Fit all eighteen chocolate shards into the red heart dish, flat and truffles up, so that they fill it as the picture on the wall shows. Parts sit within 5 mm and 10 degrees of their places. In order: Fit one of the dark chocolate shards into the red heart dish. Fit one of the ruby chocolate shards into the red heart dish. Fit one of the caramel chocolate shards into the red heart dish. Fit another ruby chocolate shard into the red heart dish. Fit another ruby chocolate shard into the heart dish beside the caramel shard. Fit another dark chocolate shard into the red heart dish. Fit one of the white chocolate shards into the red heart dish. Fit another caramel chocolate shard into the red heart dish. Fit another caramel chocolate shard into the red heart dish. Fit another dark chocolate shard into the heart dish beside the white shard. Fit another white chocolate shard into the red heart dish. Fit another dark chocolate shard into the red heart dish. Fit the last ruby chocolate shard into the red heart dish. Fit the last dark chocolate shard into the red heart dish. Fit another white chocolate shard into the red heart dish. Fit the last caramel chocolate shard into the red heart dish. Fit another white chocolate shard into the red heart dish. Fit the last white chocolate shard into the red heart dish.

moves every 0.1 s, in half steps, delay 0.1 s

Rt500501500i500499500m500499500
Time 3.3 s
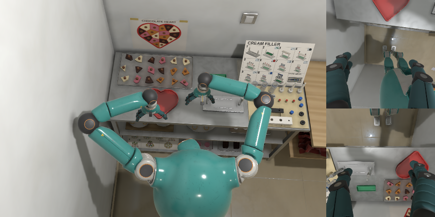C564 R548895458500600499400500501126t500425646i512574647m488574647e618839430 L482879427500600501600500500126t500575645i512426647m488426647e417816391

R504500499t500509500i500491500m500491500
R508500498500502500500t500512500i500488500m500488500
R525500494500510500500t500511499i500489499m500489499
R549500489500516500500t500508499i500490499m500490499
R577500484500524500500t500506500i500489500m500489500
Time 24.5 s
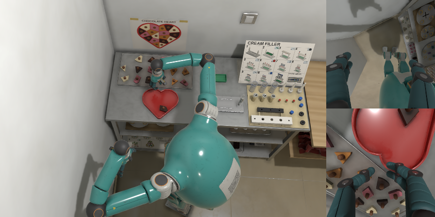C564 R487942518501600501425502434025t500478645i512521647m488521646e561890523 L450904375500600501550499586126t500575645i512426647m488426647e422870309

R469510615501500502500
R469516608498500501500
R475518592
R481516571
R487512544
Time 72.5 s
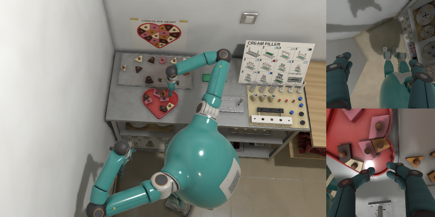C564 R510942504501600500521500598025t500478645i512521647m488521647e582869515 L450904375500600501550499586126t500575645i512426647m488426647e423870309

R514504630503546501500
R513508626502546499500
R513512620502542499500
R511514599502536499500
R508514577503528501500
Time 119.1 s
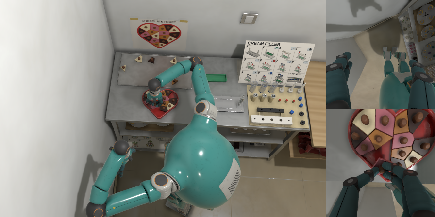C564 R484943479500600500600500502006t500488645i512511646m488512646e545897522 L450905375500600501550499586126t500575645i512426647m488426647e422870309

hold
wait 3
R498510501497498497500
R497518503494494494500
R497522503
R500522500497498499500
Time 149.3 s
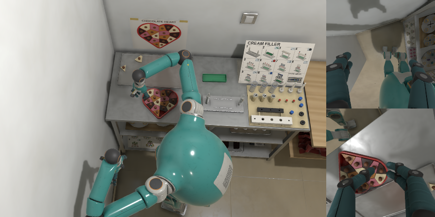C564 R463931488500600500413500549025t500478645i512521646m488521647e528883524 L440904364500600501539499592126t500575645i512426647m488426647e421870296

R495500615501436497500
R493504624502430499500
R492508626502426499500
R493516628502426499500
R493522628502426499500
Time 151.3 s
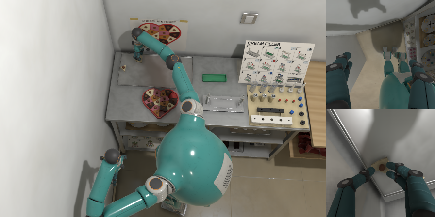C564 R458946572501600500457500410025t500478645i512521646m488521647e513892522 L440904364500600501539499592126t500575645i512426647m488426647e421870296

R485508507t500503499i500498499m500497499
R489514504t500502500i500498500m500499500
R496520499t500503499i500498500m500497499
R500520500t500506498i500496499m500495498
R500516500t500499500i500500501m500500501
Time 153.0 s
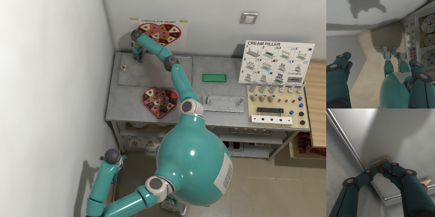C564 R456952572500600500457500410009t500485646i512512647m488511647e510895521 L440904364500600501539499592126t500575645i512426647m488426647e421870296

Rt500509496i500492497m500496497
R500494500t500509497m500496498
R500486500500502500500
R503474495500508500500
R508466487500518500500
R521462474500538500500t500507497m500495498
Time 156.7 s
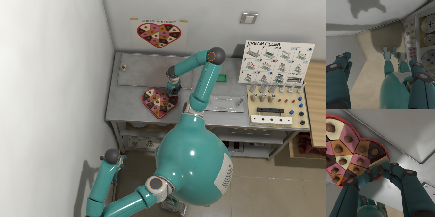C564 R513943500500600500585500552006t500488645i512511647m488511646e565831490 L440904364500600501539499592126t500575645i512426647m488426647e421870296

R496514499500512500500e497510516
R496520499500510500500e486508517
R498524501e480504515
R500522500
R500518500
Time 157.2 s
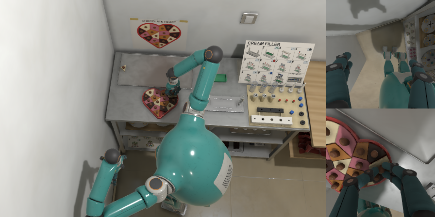C564 R512948500501600500589500546006t500488645i512511647m488511646e561833494 L440904364500600501539499592126t500575645i512426647m488426647e421870296

R499514498
R500510500
R500508500
R500506500
hold
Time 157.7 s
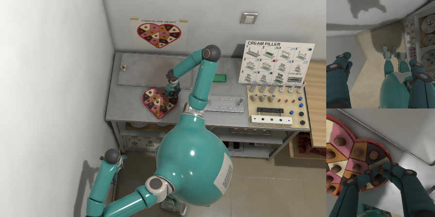C564 R512951500500600500589500546006t500488645i512511647m488511646e559834496 L440904364500600501539499592126t500575645i512426647m488426647e421870296

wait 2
R500502500t500504498i500495498m500497498
Rt500501500i500499500m500499500
Rt500499500i500502500m500502500
Rt500498500i500503500m500503500
R500494500t500496500i500504500m500504500
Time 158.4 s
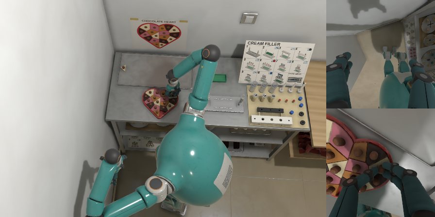C564 R512951500500600500589500546009t500486646i512513647m488512646e559835496 L440904364500600501539499592126t500575645i512426647m488426647e421870296

R500486500t500492500i500509500m500509500
R500478500
R496472501i500505499e523496486
R484470509500504500500m500502500e527510500
R467472523500506500500e513518515
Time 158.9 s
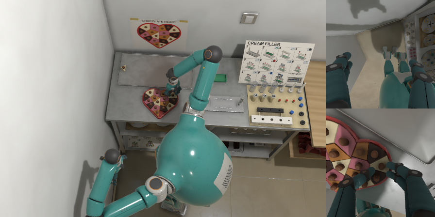C564 R511946500500600500589500546026t500478646i512521647m488521646e564834494 L440905364500600501539499592126t500575645i512426647m488426647e421870296

R443480539500508500500e487530540
R418490553500512500500e468550565
R403498564501514502500e460576580
R396500569503516501500
R408500561503514501500
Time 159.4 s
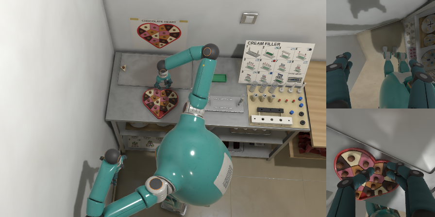C564 R492942514500600500593500537026t500478646i512522646m488521646e556852511 L440905364500600501539499592126t500575645i512426647m488426647e421870296

R426500551501512502500
R435500546503512501500e470656556
R425500553503514501500e441638538
R403500564503514501500e404616522
R390504571503516501500
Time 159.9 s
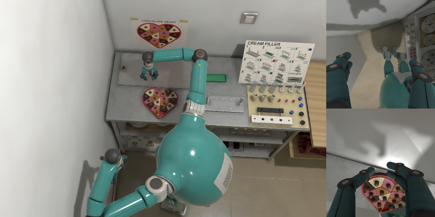C564 R473942527499600500597501526026t500478646i512522646m488521646e548884524 L440904364500600501539499592126t500575645i512426647m488426647e421870296

R385504572503516501500
R392506570504516501500
R405508564504514501500
R414510559504512501500
R424510551504510501500
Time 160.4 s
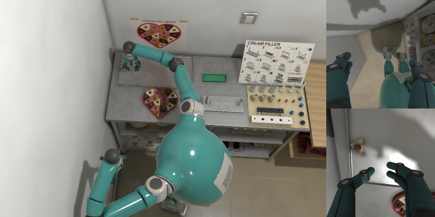C564 R442944546500600499599500510026t500478646i512522646m488521646e508900519 L440904364500600501539499592126t500575645i512426647m488426647e421870296

R437508545505508503500
R458506532505506503500
R477504520
R489502512
hold
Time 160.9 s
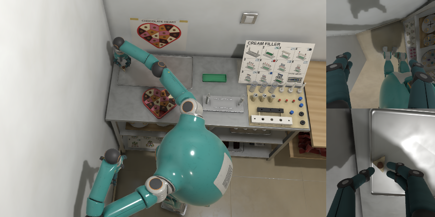C564 R430946554499600500600501505026t500478646i512522646m488521646e491896511 L440905364500600501539499592126t500575645i512426647m488426647e421870296

R499498504
hold
hold
hold
R499512496t500503500i500498500m500498500
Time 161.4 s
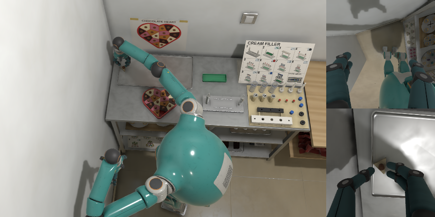C564 R429946555499600501600501505026t500478646i512522646m488521646e491895511 L440904364500600501539499592126t500575645i512426647m488426647e421870296

R498524492497500499500t500505500i500496500m500495500
R498526492t500505500i500496500
R499520496500500500500t500505500i500496500m500495500
R500514500t500505500i500496500m500495500
Rt500505500i500496500m500495500
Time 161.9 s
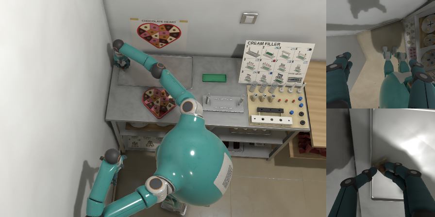C564 R429952553499600501600501505015t500484646i512517646m488515646e491898511 L440905364500600501539499592126t500575645i512426647m488426647e421870296

R500502500t500505500i500496500m500495500
R500502500t500501500i500496500m500499500
Rt500499500i500496501
R500500500t500504498i500499499m500497498
R500488500t500509497i500497498m500494498
R500474500t500509497
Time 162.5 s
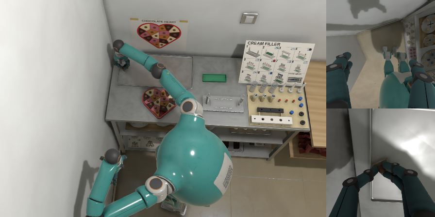C564 R429952553499600501600501505008t500487646i512513647m488512646e491899511 L440904364500600501539499592126t500575645i512426647m488426647e421870296

R503454495i500496498
R508440485i500495498m500494498
R519434469t500506498e549486528
R534436454t500506497
R539450445
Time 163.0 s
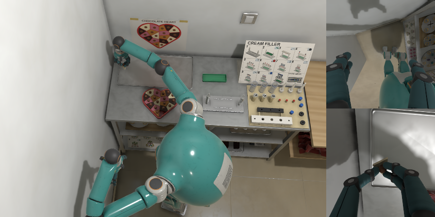C564 R432938549499600501600501505007t500489645i512513646m488512647e497895515 L440905364500600501539499592126t500575645i512426647m488426647e421870296

R535466447497502499500t500507497i500494498m500493498
R526484462t500508496m500492497
R514494479497500499500i500493497
hold
hold
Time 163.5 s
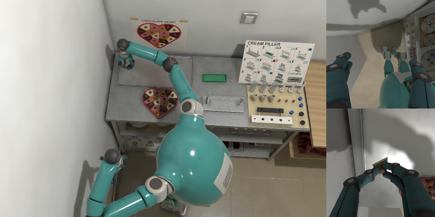C564 R439931539500600501600500504006t500489645i512513646m488511646e509895520 L440904364500600501539499592126t500575645i512426647m488426647e421870296

Rt500507498i500495499m500494498
Rt500506498i500496499m500495498
B499500499
B490501491
R502500499 B476502478
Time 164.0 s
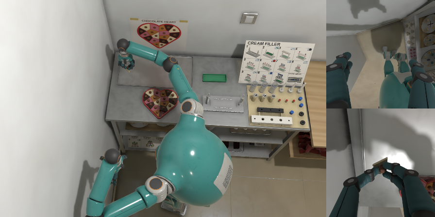C564 R440931539500600500600500504006t500489645i512513646m488512646e509895520 L440905365500600501540499592126t500575645i512426647m488426647e421870296

B464503468
B462502467
B473501476
B489501490
hold
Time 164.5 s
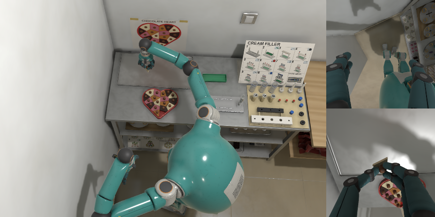C564 R471931539499600500600501494006t500489645i512513646m488512646e538895514 L455904365499600501548499587126t500575645i512426647m488426647e427870299

hold
hold
hold
hold
hold
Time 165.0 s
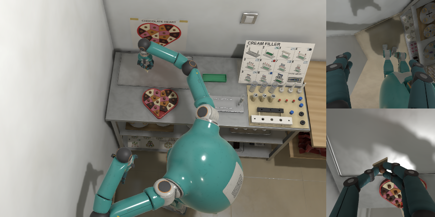C564 R469931539500600500600500494006t500489645i512513646m488512646e536895514 L453904366500600501548499588126t500575645i512426647m488426647e427870299

hold
hold
R501500497500496500500
R501500496500488500500
R505500488500472500500
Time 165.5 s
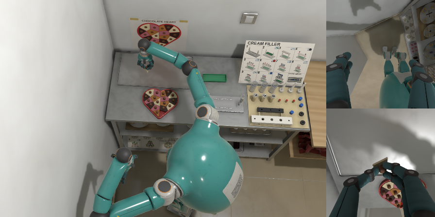C564 R469931539500600500600500497006t500489645i512513646m488512646e536895514 L453904366500600501548499588126t500575645i512426647m488426647e427870299

R508500479500454500500e523490505
R511500469500434500500e528480508
R511498463499418498500i500495498e532472507
R513500460499410498500i500494498m500494498e529478505
R514500460497408499500t500508497i500493497
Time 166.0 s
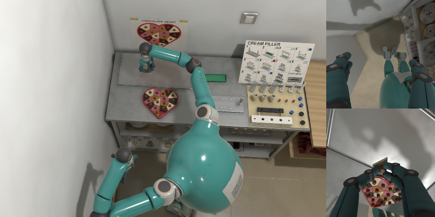C564 R472931530500600501581499559006t500489645i512513646m488512646e544891516 L453905366500600501548499588126t500575645i512426647m488426647e427870299

R514500460497406499500m500493497
R514500458499406498500
R512498458500406500500
R512500458497406499500t500509496
R514500460497408499500
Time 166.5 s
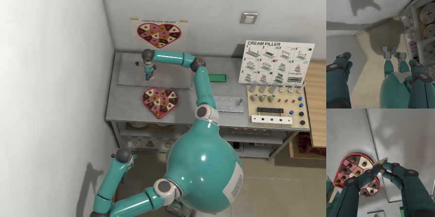C564 R476931519500600500505500600006t500489645i512513646m488511646e549891516 L453904366500600501548499588126t500575645i512426647m488426647e427870299

R514500460499408498500
R514500458499406498500
R514500458499406498500
R514500460500406500500
R514500460497406499500e513490500
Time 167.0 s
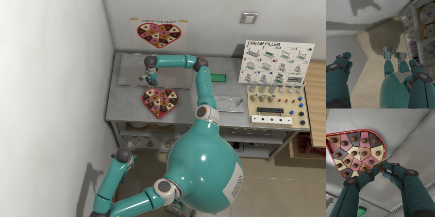C564 R480931508500600501426499567006t500489645i512513646m488511646e553890516 L453904366500600501548499588126t500575645i512426647m488426647e427870299

R512500458497406499500e506494500
R512500458500408500500e506500500
R514500458499408498500e504502501
R514498460499406498500
R514500460499406498500
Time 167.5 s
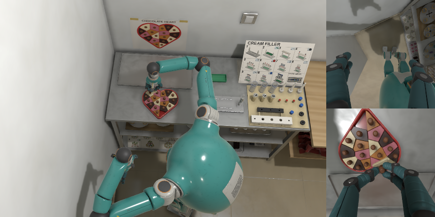C564 R484931496500600500401500485006t500489645i512513646m488511646e554890516 L453905366500600501548499588126t500575645i512426647m488426647e427870299

R512500458499406498500
R512502458499406498500
R514500458499406498500
R514500458497408499500e500490500
R514500460497408499500e504482501
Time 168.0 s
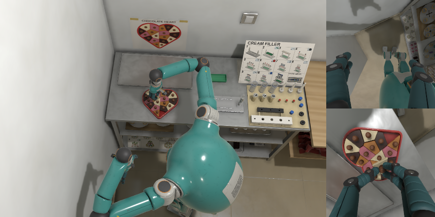C564 R487931486500600500442500419006t500489645i512513646m488511646e554891516 L453904366500600501548499588126t500575645i512426647m488426647e427870299

R514500460500406500500e496494499
R514504458500406500500e492506501
R514512458499406498500
R513520460499408498500
R513530462500414500500
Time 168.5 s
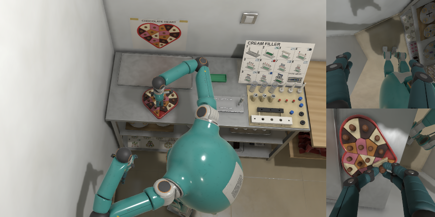C564 R491933475500600500526500403006t500489645i512513646m488511646e552890516 L453904366500600501548499588126t500575645i512426647m488426647e427870299

R511534467500424500500
R509532474499444498500
R505530484498464501500t500507497m500494498
R501524491498482501500t500505498i500495498m500495499
R502516499
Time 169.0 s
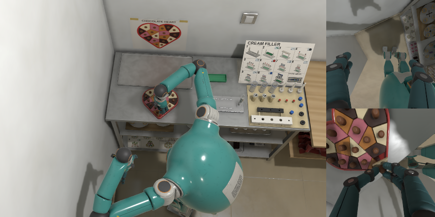C564 R493942468500600500572500431006t500489645i512513646m488512646e550897516 L453904366500600501548499588126t500575645i512426647m488426647e427870299

R500506500500500500500
R500502500m500495498
hold
hold
hold
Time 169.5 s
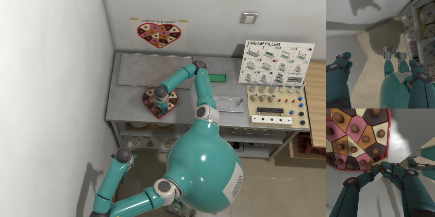C564 R494943468500600500572500431006t500488645i512513646m488511647e550897516 L453904366500600501548499588126t500575645i512426647m488426647e427870299

R502506506496500501500
R506514511494502502500
R505522509494502502500
R501524504
R500520500
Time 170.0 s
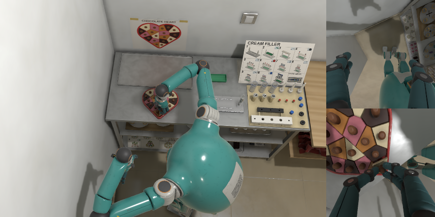C564 R494947469499600496572498430006t500488645i512513646m488511647e554897516 L453904366500600501548499588126t500575645i512426647m488426647e427870299

R500516500
R500514500
R499512498
R499510498
R500506500
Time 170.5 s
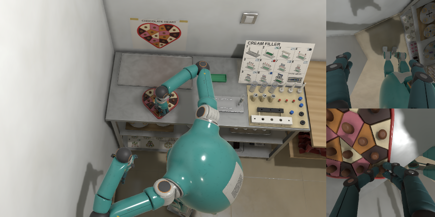C564 R494951469499600496572498430006t500488645i512513646m488511647e555900516 L453904366500600501548499588126t500575645i512426647m488426647e427870299

R500502500
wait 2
R499502498t500503499i500498499m500498499
Rt500499500i500499500m500499500
R500502500t500498500i500501500m500501500
R500500500t500497500i500503500m500503500
R500494500t500496500i500504500m500504500
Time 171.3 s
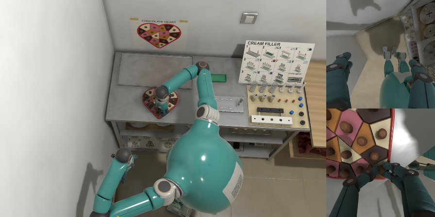C564 R494951469499600496572498430008t500487645i512513646m488512647e555900516 L453904366500600501548499588126t500575645i512426647m488426647e427870299

R500484500t500491500i500509500m500509500
R500470500t500493500i500507500
R501458502i500503500m500505500
R497448505
R494442508
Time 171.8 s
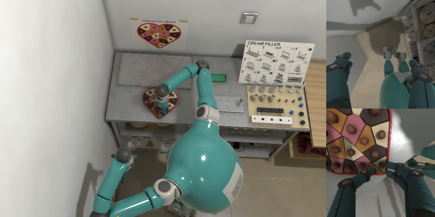C564 R494944469499600496572498430026t500478645i512521646m488521647e554896516 L453904366500600501548499588126t500575645i512426647m488426647e427870299

R493438517502500499500
R490436526504500499500
R483440533504500499500e491462499
R482444535504500499500e496458499
R485454532e497466499
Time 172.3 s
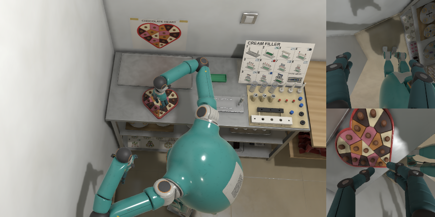C564 R492929475499600498572499430026t500478645i512521646m488521647e553889516 L453904366500600501548499588126t500575645i512426647m488426647e427870299

R490466526502500499500e499474498
R493478517502500499500e499478498
R496490508e499484498
Re499492498
R499500503
